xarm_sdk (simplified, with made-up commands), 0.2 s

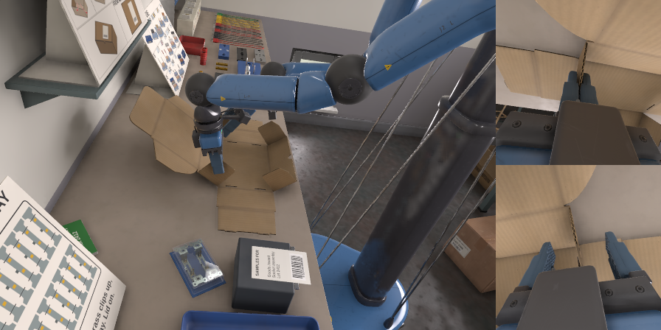R 522 -165 59, 54 0 -84, -1 -100 0, 76. L 537 69 67, -26 1 -96, -1 -100 0, 7. Base. Camera 575 788 623, -13 -79 -59, -99 4 15
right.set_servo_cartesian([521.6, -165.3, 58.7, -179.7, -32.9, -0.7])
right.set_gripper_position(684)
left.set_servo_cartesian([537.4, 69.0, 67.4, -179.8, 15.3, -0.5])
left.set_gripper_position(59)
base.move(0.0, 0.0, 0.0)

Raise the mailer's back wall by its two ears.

right.set_servo_cartesian([504.1, -164.7, 84.4, -179.7, -32.8, -0.7])
left.set_servo_cartesian([536.1, 69.4, 64.2, -179.8, 15.0, -0.4])
left.set_gripper_position(0)
